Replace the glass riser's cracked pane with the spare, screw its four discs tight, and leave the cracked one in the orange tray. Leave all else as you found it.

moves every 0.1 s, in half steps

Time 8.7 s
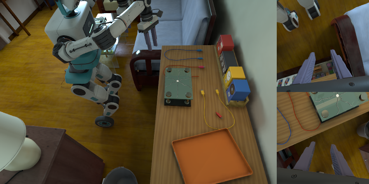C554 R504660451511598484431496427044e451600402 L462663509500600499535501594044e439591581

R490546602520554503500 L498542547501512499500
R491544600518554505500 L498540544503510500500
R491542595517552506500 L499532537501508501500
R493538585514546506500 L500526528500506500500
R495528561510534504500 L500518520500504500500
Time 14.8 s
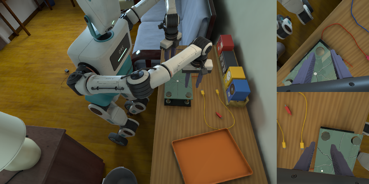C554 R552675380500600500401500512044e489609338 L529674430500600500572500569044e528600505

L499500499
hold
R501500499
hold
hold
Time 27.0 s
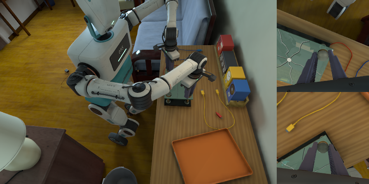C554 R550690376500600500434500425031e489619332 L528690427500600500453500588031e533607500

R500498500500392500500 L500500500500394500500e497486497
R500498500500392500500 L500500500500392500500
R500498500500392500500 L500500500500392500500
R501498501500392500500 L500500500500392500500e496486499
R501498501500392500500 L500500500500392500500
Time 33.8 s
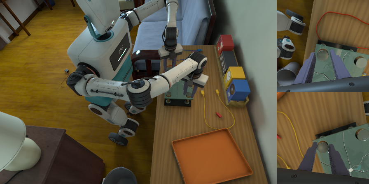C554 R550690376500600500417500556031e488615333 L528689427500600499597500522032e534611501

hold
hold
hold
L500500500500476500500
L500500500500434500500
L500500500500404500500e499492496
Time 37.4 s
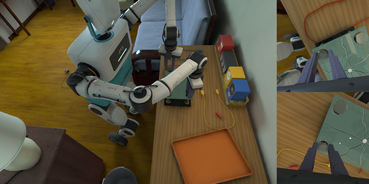C554 R550689376500600500489500599031e489624331 L528689427500600500591500459031e528591496

R500498500500458500500
hold
hold
R500498500500500500510 L500500500500500500510
hold
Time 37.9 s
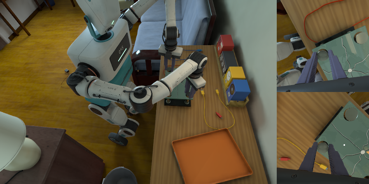C554 R550689376500600500461500592031e489624331 L528689427500600500591500459031e528591496

hold
hold
hold
hold
R500502500500508500500
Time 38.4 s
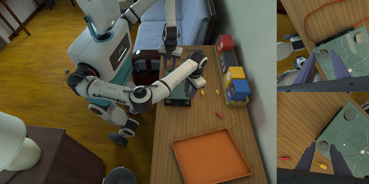C554 R550689376500600500461500592041e489624332 L528689427500600500591500459041e528591496

R500502500500544500500
R500502500500582500500
R500500500500600500500
R500500500500604500500 L500500500500508500500
R500500500500604500500 L500500500500544500500
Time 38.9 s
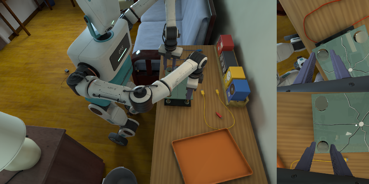C554 R550689376500600500540500592041e489623332 L528689427500600500588500453041e528592496

R500500500501602499500 L500500500500584500500
R500500500501602499500e499490499 L500500500500602500500e507516507
R500500500500604500500 L501500501500606500500
R500498500500604500500 L500500500500606500500
R500500500500604500500 L500500500500606500500e506516506
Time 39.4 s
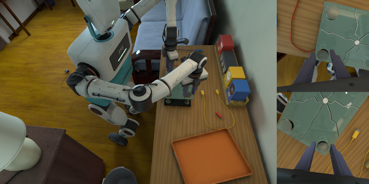C554 R550689376500600500596500529041e489622331 L528689427499600500522500402041e530597498

R500500500500604500500 L500500500500606500500
R500500500500604500500 L500500500500606500500
R500500500500604500500 L500500500500608500500e504512504
R500502500501602499500 L500500500500608500500
R500500500501602499500 L500500500500606500500
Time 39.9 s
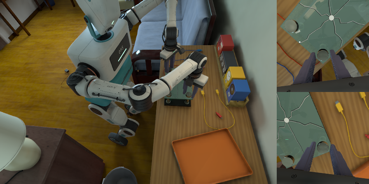C554 R550690376500600500571500430041e489621332 L528689427500600501423500437041e531600499

R500500500500596500500 L501500499500606500500e504512504
R500500500500560500500 L500502500500606500500
R500500500500522500500 L500500500500606500500
L500500500500606500500e503510503
L500500500500600500500
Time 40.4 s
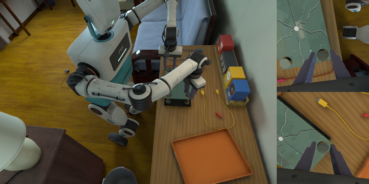C554 R550689376500600500541500409041e489620332 L528689427500600500405500530041e532604500

L500500500500562500500
L500500500500522500500
L500500500
hold
R500500500500500500460 L500500500500500500460
hold
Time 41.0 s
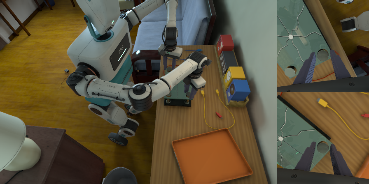C554 R550689376500600500541500409041e489620332 L528689427500600500412500548041e532605500

hold
hold
L500500500500492500500
L500500500500454500500
L500500500500416500500e497488497
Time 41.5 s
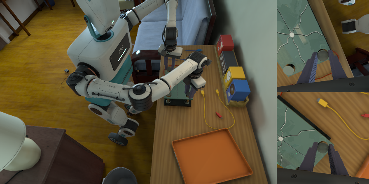C554 R550689376500600500541500409031e489620332 L528689427500600500406500534031e532605500

L500500500500398500500
R500500500500494500500 L500500500500394500500
R500500500500458500500 L500500500499394501500e494484497
R500500500500420500500 L500500500499394501500
R500500500500402500500 L500500500500394500500
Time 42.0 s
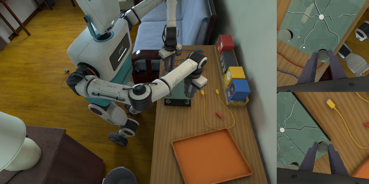C554 R550689376500600500567500425031e489621332 L528689427500600500419500441031e531601499

R500500500500400500500 L500500500500394500500
R500500500500400500500 L500500500499394501500e493484498
R500500500500400500500 L500500500500394500500
R500500500500398500500 L500500500499394499500
R500500500500398500500 L500500500499394499500
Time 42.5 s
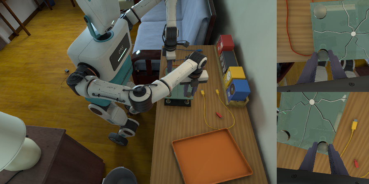C554 R550689376500600500600500501031e489622331 L528689427500600501495500400031e530597498

R500500500500400500500 L500502500499394499500e493482496
R500500500500400500500 L500502500499394499500
R500500500500400500500 L500502500499394501500
R500500500500400500500 L500500500499402501500e490480493
R501500501500398500500 L500498500500438500500
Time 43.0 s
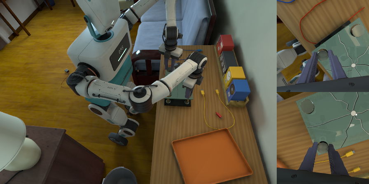C554 R550689376500600500550500587031e489623331 L528689427500600499586500449031e528592496

R501500501500398500500 L500494500
R500500500500400500500
R500500500500406500500 L500498500500500500500
R500496500500442500500
R500494500500480500500
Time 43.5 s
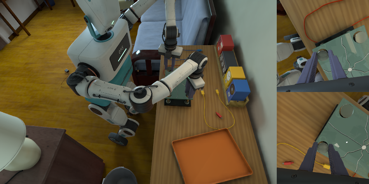C554 R550689376499600500471499596031e489624332 L528688427500600500590500457031e527591496

R500494500
hold
hold
hold
R500486500499500499500 L500486500
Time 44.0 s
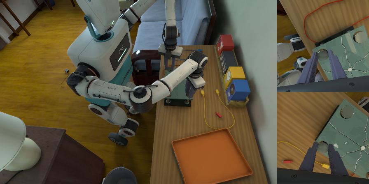C554 R550688376500600500470499595031e489623331 L528688427500600500590500457031e527591496

R500474497499504499500 L501472501500504500500
R500470483500520500500 L505470517500520500500
R501476463500536500500 L509476536500536500500
R500488436500552500500 L517488561500552500500
R499500415500564500500 L521502580500564500500e481558590
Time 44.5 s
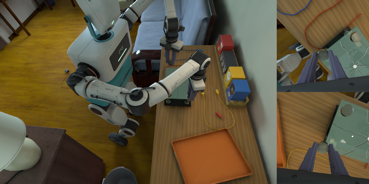C554 R550683368500600500494500600031e487620327 L530682434500600499577499436031e524593507

R499524421500570500500 L520524575503568500500e486566578
R500548442499570501500 L516548557503570500500
R499574467499570501500 L509574530501572499500e507558521
R502590487500570500500 L504590510501570499500e520554500
R501592499500562500500 L501588501500562500500e520544492
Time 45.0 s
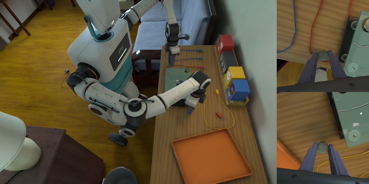C554 R549698355499600500557501582031e483627320 L534698447500600501522501402031e524610518

R500578500501552499500 L500576500499552499500e514542495
R499554501500536497500 L500554500499536499500e510534496
R499534501499520499500 L499534499500520500500
R501522501500508500500 L500522497500508500500
R500518500 L500516500
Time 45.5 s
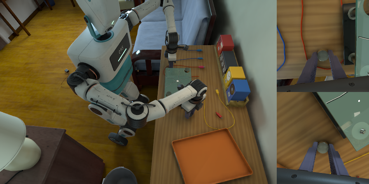C554 R550712355500600500579500562031e483634321 L534712447500600500492500400031e527617517

R500510500500500500500 L500508500
L500502500
L500500500
hold
R500500500500500500513 L500500500500500500513
hold
L500500500
hold
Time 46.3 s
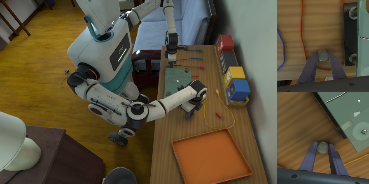C554 R550713355500600500579500562036e483635321 L534713447500600500492500400039e527618516

hold
hold
R500498500 L500498500
R500480500500508500500 L500488500
R500460500500518500500 L500474500500504500500
R500444500500542500500 L500458500500520500500
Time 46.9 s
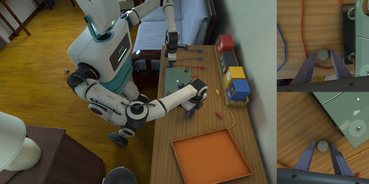C554 R550709355500600500583500556044e483633320 L534710447500600500491500400044e527617517

R500436500500564500500e499462496 L500444500500538500500
R500432500500572500500 L500436500500548500500
R500432500500574500500 L500434500500552500500
R497436503500574500500 L500434500500554500500
R494440506500574500500 L503436497500554500500
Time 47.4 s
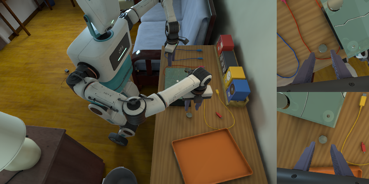C554 R550692355500600500600500501044e483623320 L534695447500600500454500411044e523611520

R484452512500576500500 L509446489501554501500
R476466521500576500500 L517458480501554501500
R464482532501574501500 L527474471500554500500
R455494540501574501500e489484488 L536486462500554500500e521484458
R451500544500576500500 L543496455500554500500
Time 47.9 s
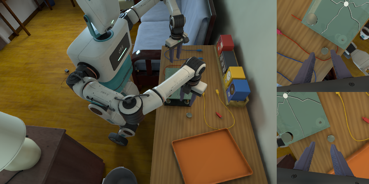C554 R542683362500600500573500431044e481618318 L539683441500600500414500449044e526607514

R448502544500576500500 L548500451500554500500
R450502546500574500500 L548502448500554500500
R450504546501574501500 L546502450499554499500
R450502546501574501500 L542502457499548499500
R453500543501572501500 L535502464499540499500
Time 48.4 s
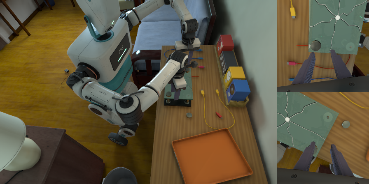C554 R528683374500600500511500401044e479615317 L552683428499600500400499496044e533608500

R463502533500556500500 L524502474499528499500
R474502522500538500500 L517502483500518497500
R488500511501520501500 L509500492
R497500503 L503500497500502500500
L500500500
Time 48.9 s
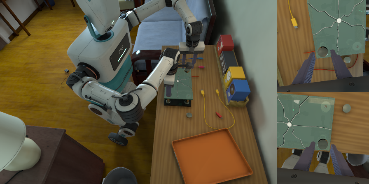C554 R522683379500600500480500402044e479614317 L556683423500600500401500512044e535608495

R500500500
hold
hold
R500514500 L500514500
R500528500 L500528500
R499534501 L500532500e501504499
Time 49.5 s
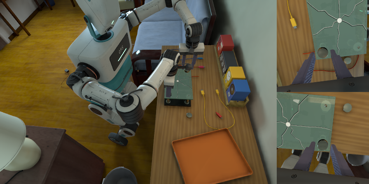C554 R522686379500600500480500402044e480615317 L556686423500600500401500512044e535610495

R499528501499500499500 L500528500
R500516500
L500506500
hold
hold
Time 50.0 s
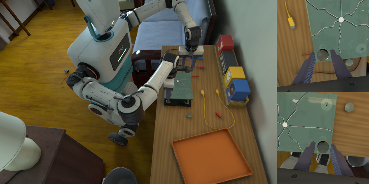C554 R522690380500600500480500402044e480617317 L556690423500600500401500512044e536610495

R500500500500500500460 L500498500499500499460
R500500500500500500460 L500498500500500500460
R500500500500500500460 L500500500500500500460
hold
R500500500500500500464 L499500499500500500490
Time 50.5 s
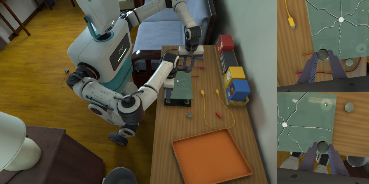C554 R522690379500600499480499402031e480617317 L556690423500600500401500512031e536610495

L499500499500500500490
R500500500500492500500 L499500499500494500490
R500500500500454500500 L500500500500464500500
R500500500500414500500 L500500500500432500500
R500500500501396501500 L500500500500418500500
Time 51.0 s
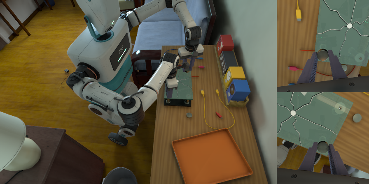C554 R522690379500600500523500403031e480618317 L556690423500600500402500478031e536610495

R500500500501392501500 L500500500499416499500
R500498500500390500500 L500500500499416499500e497488500
R499498501500390500500 L501500499500416500500
R499498501501390501500 L501500499500416500500
R499498501501390501500e500502500 L501500499499416499500
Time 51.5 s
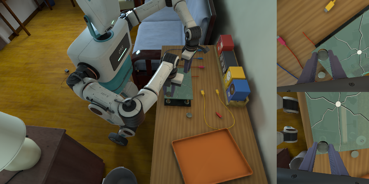C554 R522690379500600500595500470031e480620317 L556690423500600500447500415031e535607494

R499498501500390500500 L501500499499416499500
R499498501500390500500 L503500500499414499500e496486499
R499498501499390501500 L501500501499414499500
R499498501499392501500 L501500501499416499500
R499498501499392501500 L501500501499416499500
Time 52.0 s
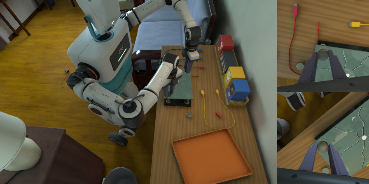C554 R522690379500600500575500566031e480622316 L556690423500600500524500403031e534605493

R499498501499390501500 L501500501500416500500
R499498501499390501500 L501500501499416499500e496484496
R497498500499390501500 L501500501499414499500
R497498500499390501500 L501500501500414500500
R497498500499390501500 L501500501499416499500
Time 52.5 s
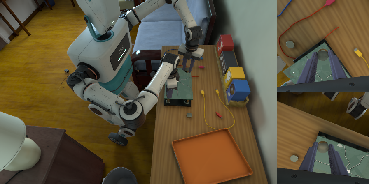C554 R522690379500600501482499598031e480624316 L556690423499600500586501449031e534601492

R497498500499392501500 L501500501499416499500
R497498500497398500500 L500500503500420500500
R497498500497436500500 L500500503501450499500
hold
R497498500497496500500
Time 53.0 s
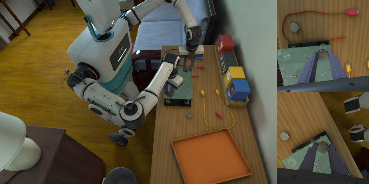C554 R522690379500600501431499572031e481625316 L556690423499600500600501493031e533600491

hold
hold
R497498500499502499510 L500500503501500499510
hold
hold
hold
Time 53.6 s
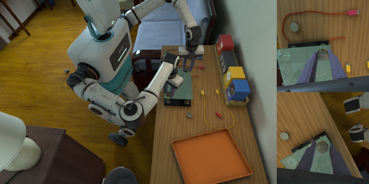C554 R522690380500600501430499572038e480625316 L556690423499600500600501493031e533600491

hold
R501502499499500501500
R501502499499508501500
R500500500500546500500e499492499
R500500500500586500500
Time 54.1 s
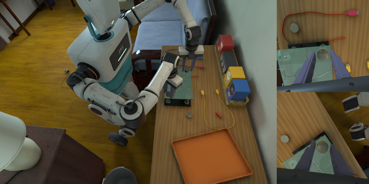C554 R522690380500600500435500576041e481624317 L556690423500600501600500493041e533599491

R500500500500604500500
R500500500500608500500 L500500500500508500500
R500500500500610500500 L500500500500546500500
R500500500500610500500 L500500500500586500500e501510504
R500500500500608500500e497492497 L500500500500604500500
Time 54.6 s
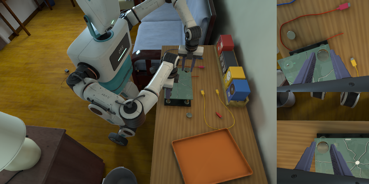C554 R522690379500600500537500593041e481623317 L556690423500600501592500461041e533601491

R500500500501608499500 L500500500500606500500
R500498500500608500500 L500500500500606500500
R500500500500608500500 L500500500500608500500
R500500500500608500500 L500500500500608500500
R500500500500610500500e497488500 L501500499500608500500e503510500
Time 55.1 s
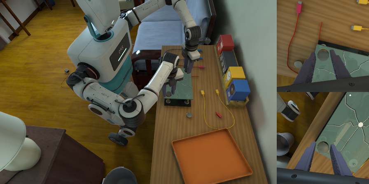C554 R522690379500600500596500527041e480622317 L556690423500600500526500403041e535605493

R500500500500610500500 L500500500500608500500
R500500500500608500500 L500500500500608500500
R500500500500608500500 L500500500500608500500
R500500500500608500500 L500500500500606500500
R500500500500608500500 L500500500500606500500e501506501
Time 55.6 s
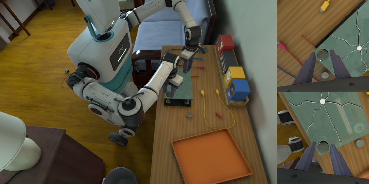C554 R522690379500600500566500425041e480619317 L556690423500600500425500434041e535609495

R500500500500608500500 L501500499500608500500
R500500500500610500500 L500500497500608500500
R500500500499610499500e497484500 L500500500500608500500
R500500500499608499500 L500500500500608500500
R500500500500608500500 L499500501500608500500e501506501
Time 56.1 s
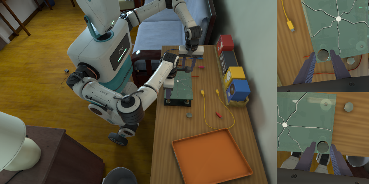C554 R522690379500600500470500405041e480616317 L556690423500600500404500529041e536611495

R500500500500608500500 L500500500500608500500
R500500500500608500500 L500500500501606499500
R500500500500608500500 L500502500501606499500
R500500500500610500500 L499500499500608500500e500502500
R500500500500610500500 L500500500500608500500
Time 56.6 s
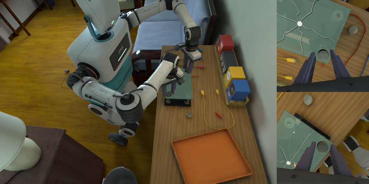C554 R522690379500600500403500476041e480614318 L556690423500600500474500597041e536613495

R500498500500600500500 L500500500500608500500
R500500500500562500500 L500500500501608501500
R500500500500524500500 L500500500500608500500
R500500500500504500500 L500500500500608500500e500504503
L500500500501600499500
